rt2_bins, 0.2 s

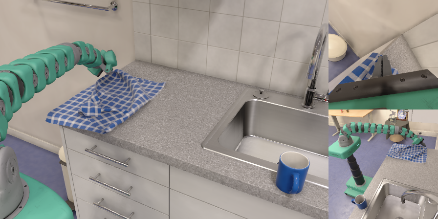R 919 344 37, 77 13 -62, 62 -38 69, 2. Camera -257 -625 713, 74 43 -51, 49 -87 -1

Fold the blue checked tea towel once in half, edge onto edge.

0 128 128 128 128 128 128 190
